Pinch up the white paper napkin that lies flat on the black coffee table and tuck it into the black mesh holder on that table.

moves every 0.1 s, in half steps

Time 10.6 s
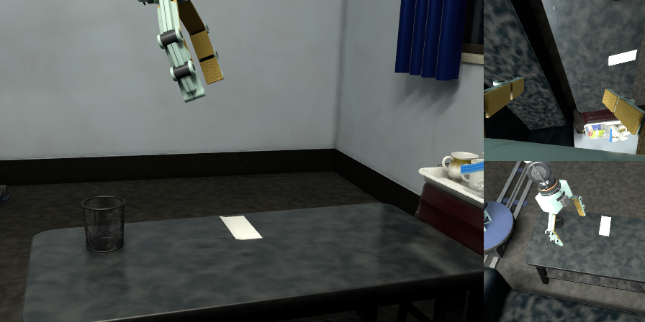C515 R488535480536593499511497599176e408349485

R500500500500500500460
R500504506502504500460
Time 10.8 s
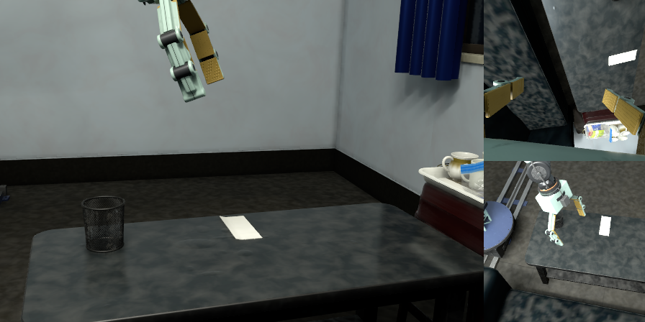C515 R488535480536593499512496599176e408349485

R500508518506512500460
R500512526510516502500
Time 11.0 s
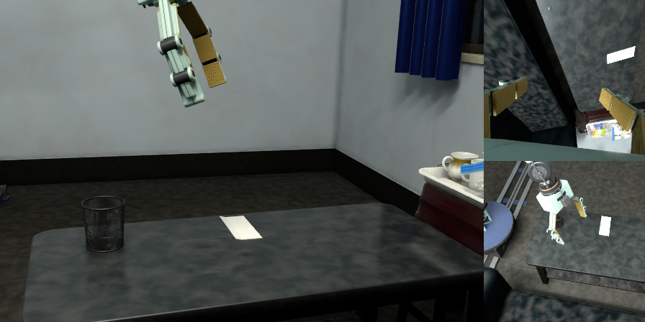C515 R488537482536593500517494598158e408350486

R500516530512518502460
R500518532514518502460
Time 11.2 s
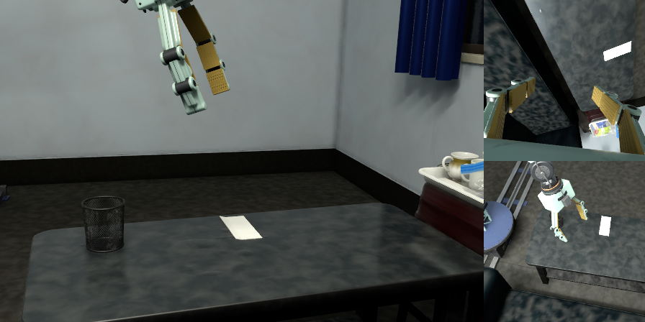C515 R488538485535593501524490596129e409351487

R500518536514520504464
R500520540518526504500
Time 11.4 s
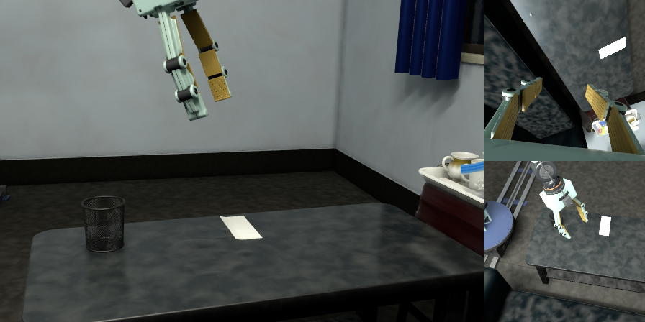C515 R488540489535594503532485593101e411353489

R500526546520530504500
R498530548522530504500
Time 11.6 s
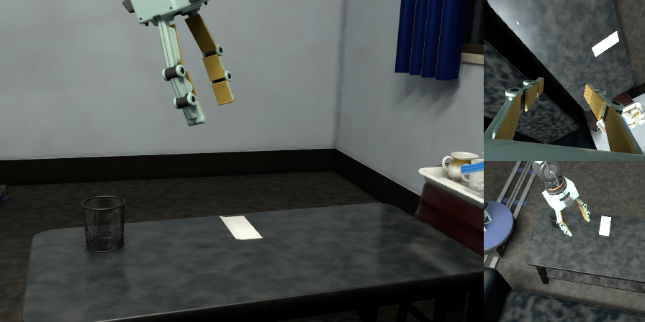C515 R488543494534594506543479588100e412355491

R496530550522530504500
R498530548520532504500
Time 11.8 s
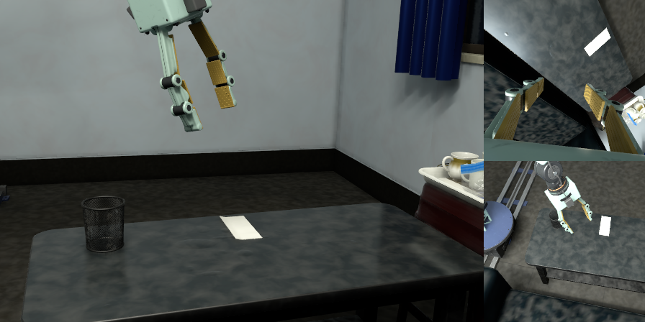C515 R488547500533594509554473580100e414357493

R498532546520532502500
R496534546522532502500
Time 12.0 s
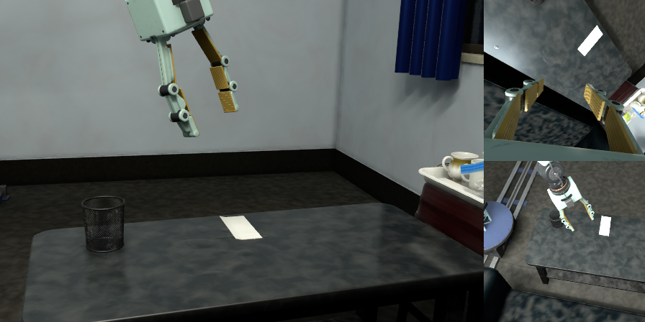C515 R487550505534593511564468570100e416360495

R496534546522530502500
R498532546520530502500
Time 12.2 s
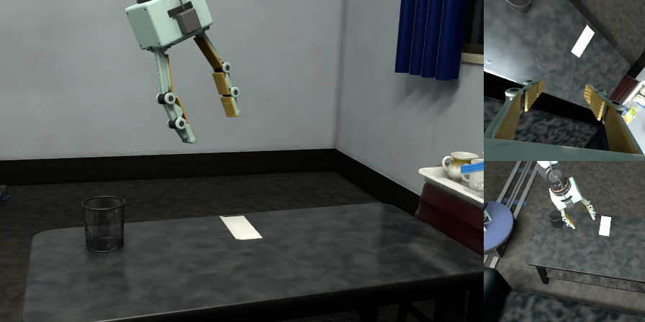C515 R487554510534593515572464560100e418363497

R496534546520532502500
R496534544522532502500
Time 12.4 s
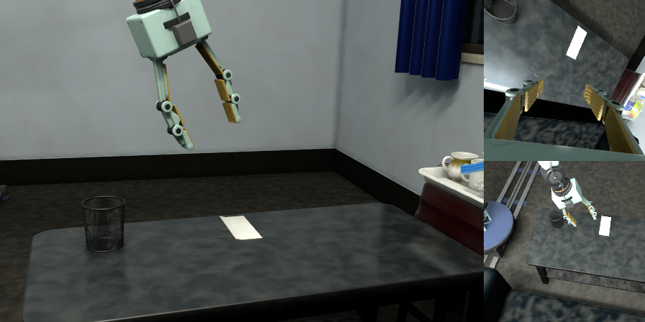C515 R486558515535592517579461547100e420366499

R496534544522530502500
R496536544520530504500
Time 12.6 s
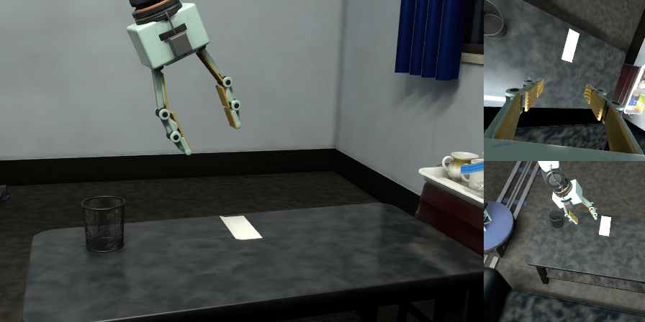C515 R486561520536591520584459535100e422370501

R498536544520532502500
R498536544522532502500
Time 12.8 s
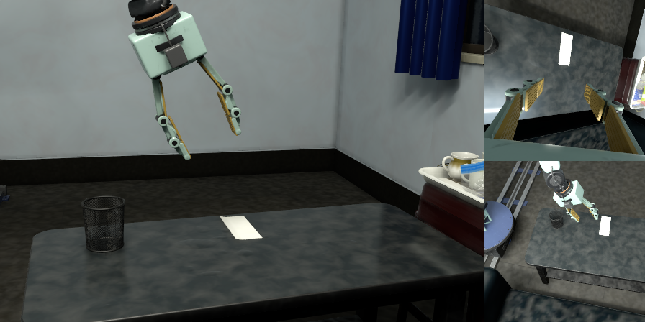C515 R486565525538590522588458521100e424374504

R496538542522530502500
R496538542520530502500
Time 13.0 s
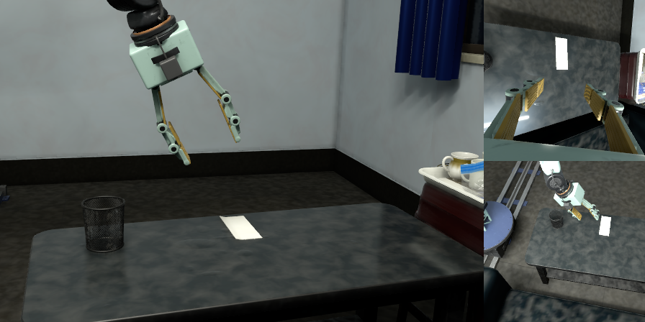C515 R485569529539589524590458507100e425378506

R496538542520532502500
R498538542520532502500
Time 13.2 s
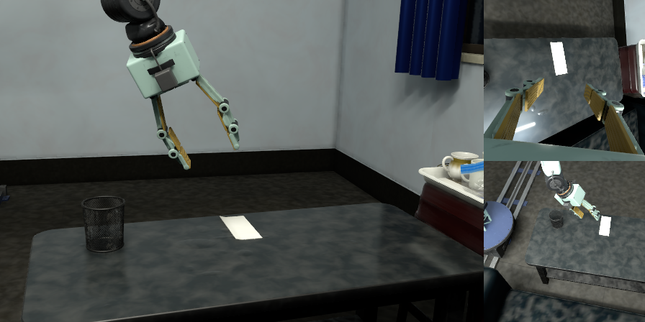C515 R485574534542587525591459492100e427383509

R498538540520530502500
R498538540520530502500
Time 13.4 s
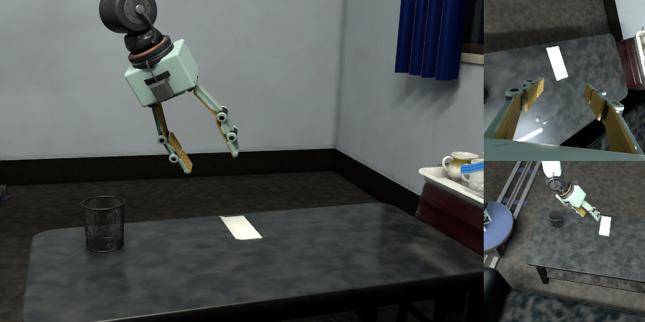C515 R485578538544586527590461479100e429387513

R498540540520532502500
R500540542520532502500
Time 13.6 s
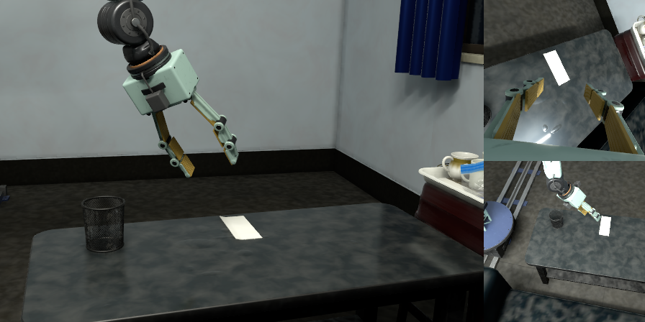C515 R485582543546585527587465465100e430392516

R500542540520532502500
R502540538520530502500
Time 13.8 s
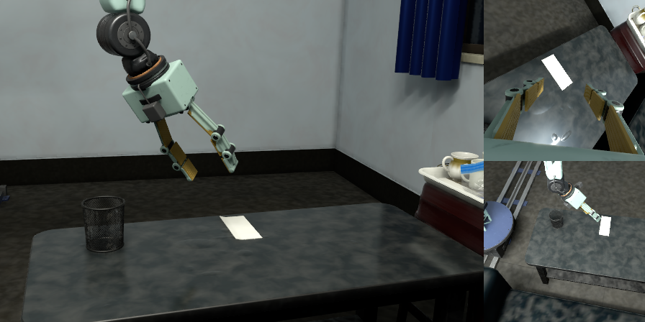C515 R485587547548583528582469452100e432397520

R502542538520530502500
R504542536520532502500
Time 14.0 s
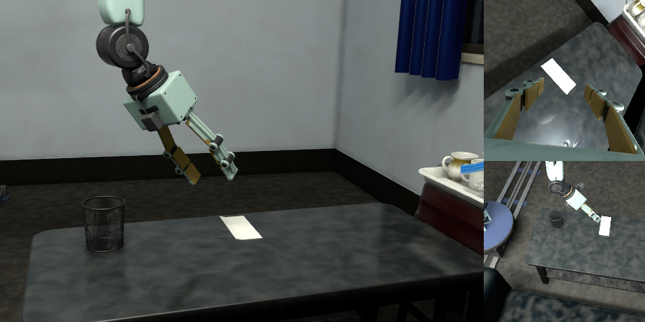C515 R485591551550582528576474440100e433403524

R504542536520532502500
R506544536520532502500
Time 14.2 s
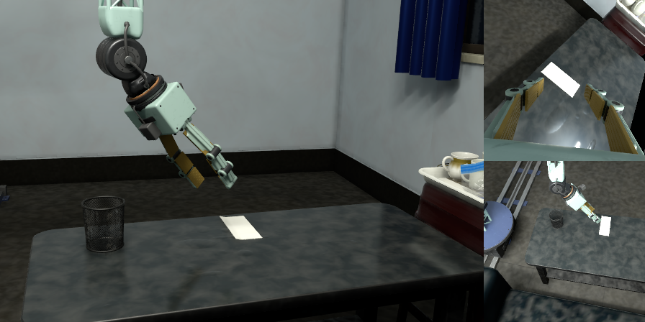C515 R486596555553580528568480430100e433409528

R510544534520532500500
R512544532518532500500
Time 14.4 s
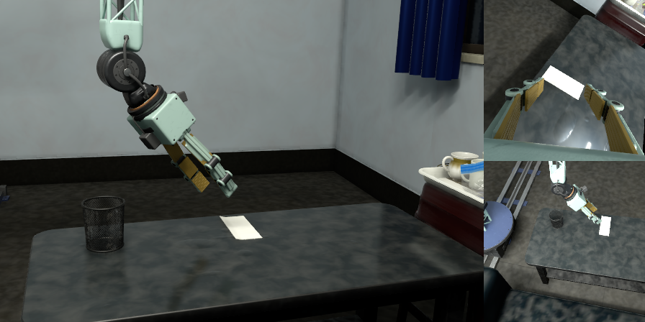C515 R487601559556578527559486420100e434415533

R514542528518530502500
R516540526518528502500
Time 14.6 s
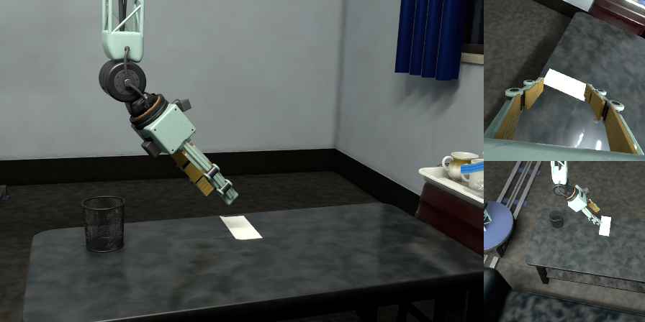C515 R489605562558577526550492414100e434421537

R516536520516526502500
R516528512512520500500
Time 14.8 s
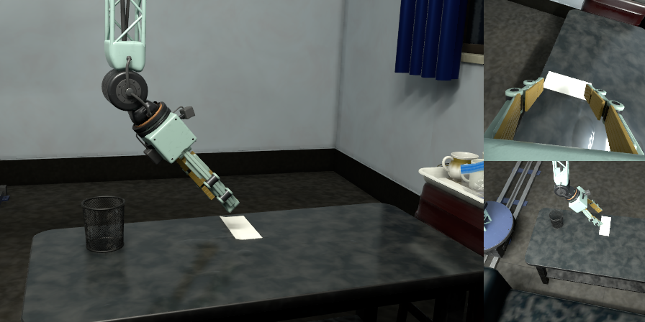C515 R491609564559576525541498409100e434425540

R512518508508514500500
R506508504
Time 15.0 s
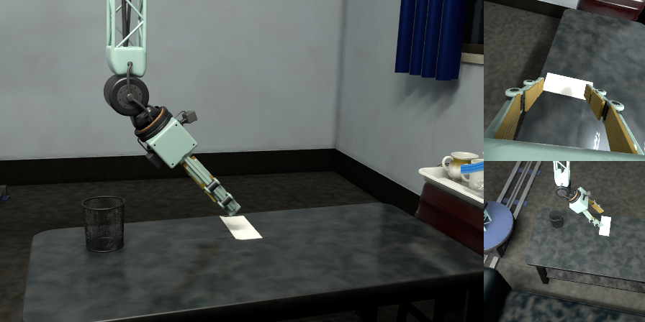C515 R492611564560576525537500407100e434428541

R502502502
hold
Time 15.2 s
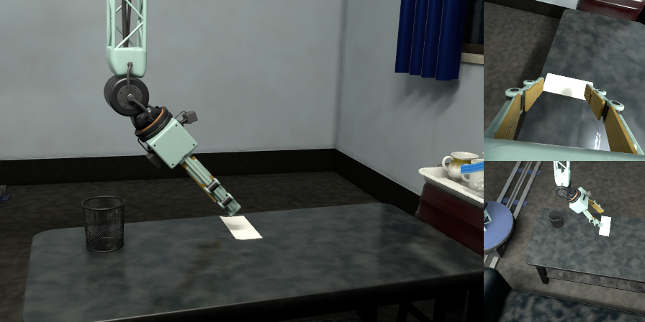C515 R492611564560576525537500407100e434429542

hold
R518514498
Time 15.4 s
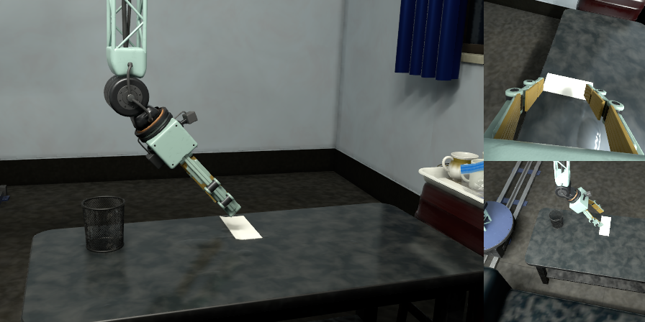C515 R492611564561576525537500407100e434429542

R536528498
R542536498500502500500
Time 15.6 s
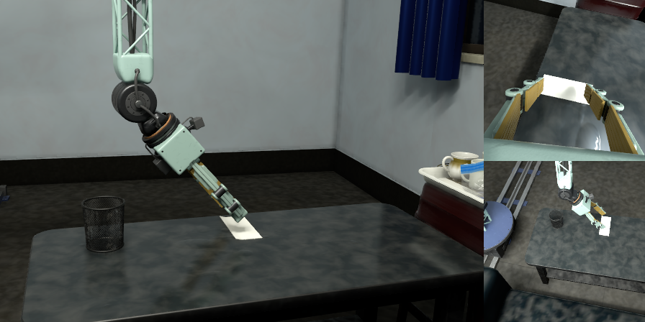C515 R497615564560576524537500407100e435432541

R536532500
R528528502
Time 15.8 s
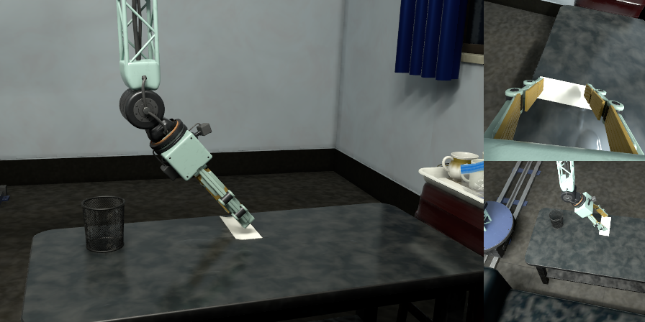C515 R501618564561576524537500407100e435436540

R518522502
R508516502
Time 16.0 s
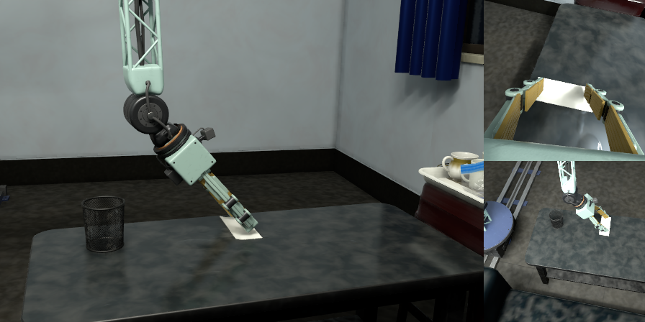C515 R502620565561576524537500407100e435439540

R504516502
hold
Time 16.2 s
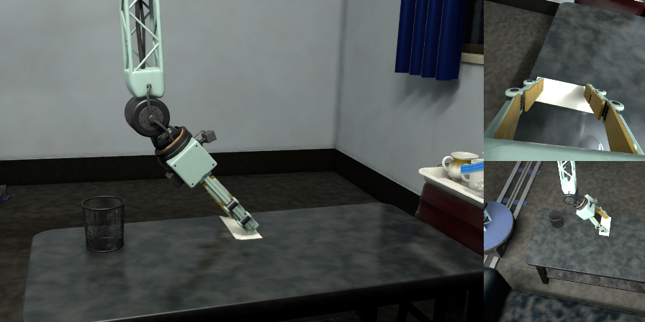C515 R503622565561576524537500407100e435441540

R500504500
hold
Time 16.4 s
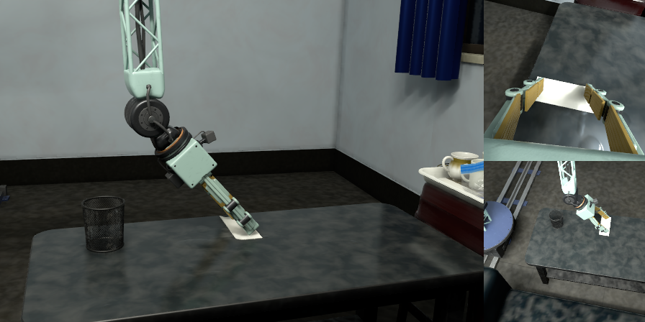C515 R503622565561576524537500407100e435441540

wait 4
R500502500500500500490
R502502500500500500490
R502502500500500500490
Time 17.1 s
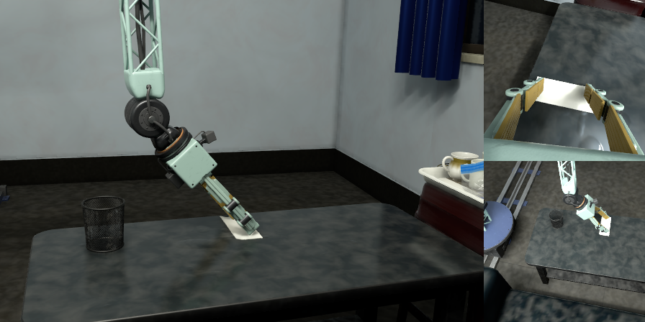C515 R503622565561575524537500407096e435441540

hold
R500504502500500502490
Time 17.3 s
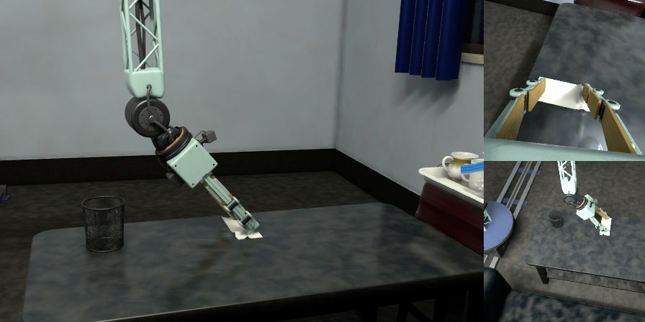C515 R503622565561576524537499407091e435441540

R500504502502500502490
R500504500502500500490
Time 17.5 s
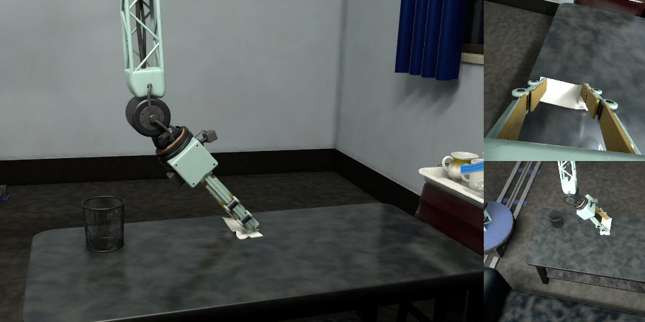C515 R503621565561576524536500407081e435441540

R498506500500500500490
R498506502500500500490
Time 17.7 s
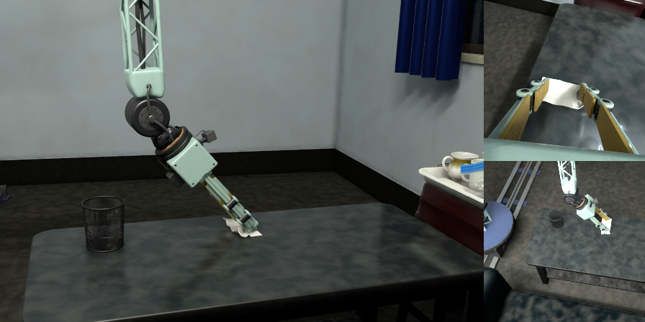C515 R503621565561575524536499407072e435441540

R498506500502500502490
R498506498500500502490
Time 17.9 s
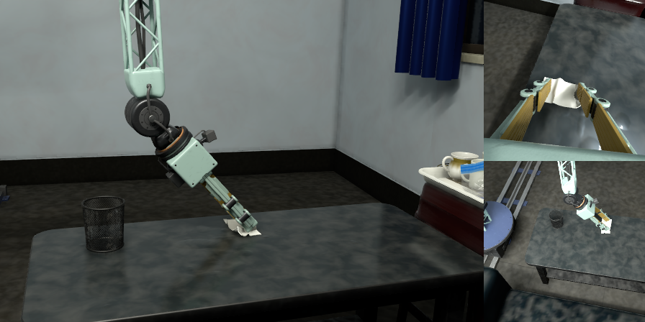C515 R503621565561575524536500407062e435441540

R498506500500500502490
R498506502500500500490
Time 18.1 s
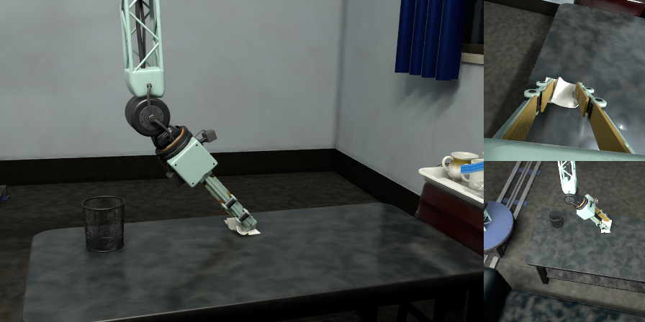C515 R503621565561575524536500407052e435441540

R498506500500500500490
R498506500500500502490
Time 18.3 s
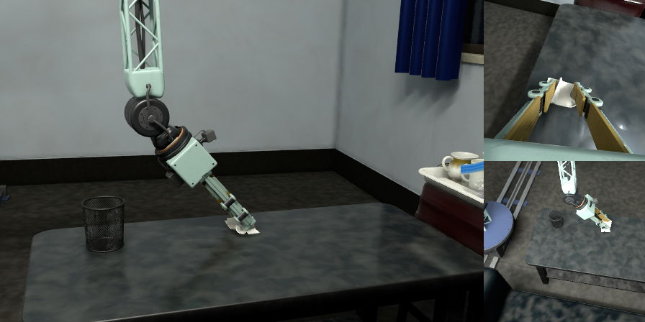C515 R503621565561575524536500407043e435441540

R500506500500500502490
R500506500500500500490
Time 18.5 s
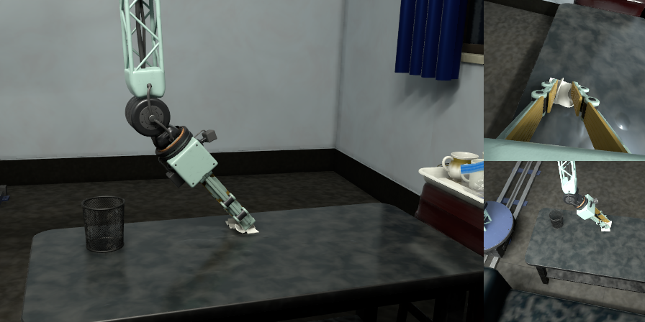C515 R503621565561575524536500407033e435441540

R498506500500500500490
R498506500500500502490
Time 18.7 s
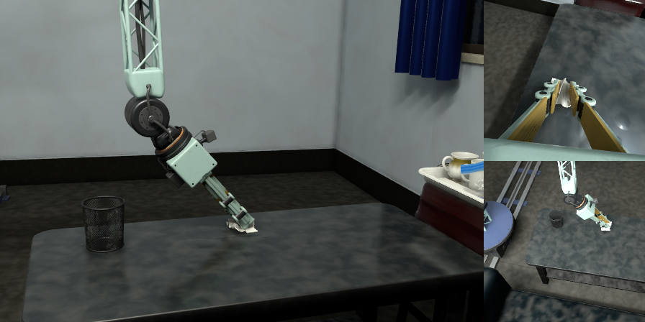C515 R503622565561575524536500407023e435441540

R500506500500500502490
R500506500500500500490
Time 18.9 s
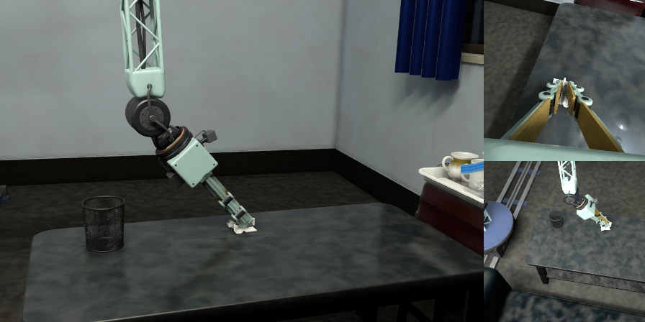C515 R503622565561576524536500407013e435441540

R498504500500500500492
R498504500500500500494
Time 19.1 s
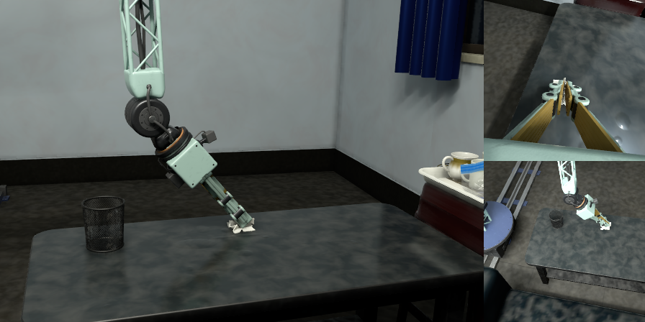C515 R503622565561575524536500407005e435441540

hold
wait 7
R500498500
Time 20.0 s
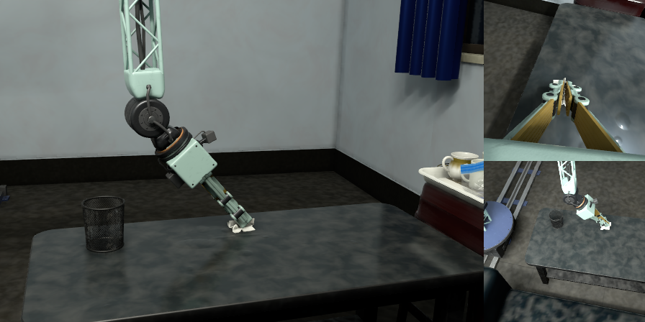C515 R503622565561575524536500407005e435441540

R500492500
R498476500
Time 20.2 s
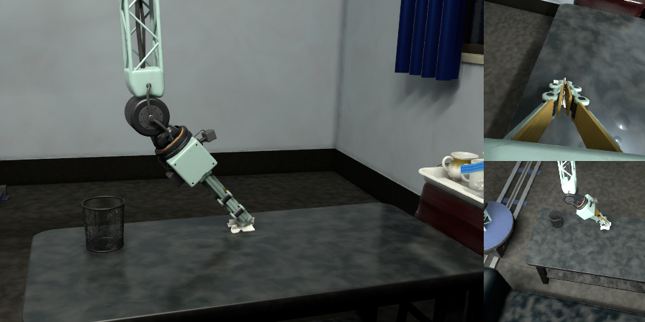C515 R503621565561575524536500407005e435440540

R496458498
R492436496
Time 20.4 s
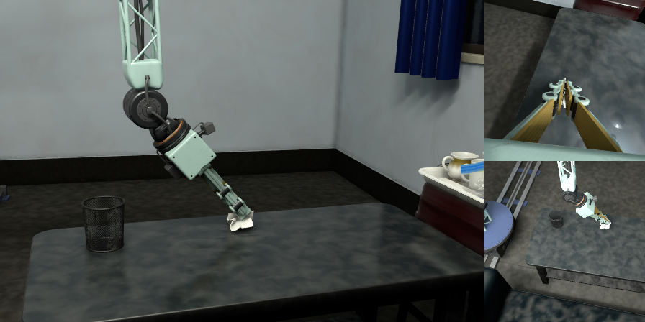C515 R502615565562575524536500407005e435436540

R484420492
R468410486500498502500
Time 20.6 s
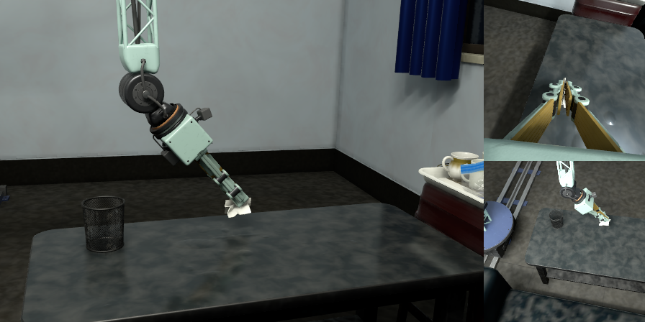C515 R500606564562575524536500407005e434428540

R452408480
R434416472
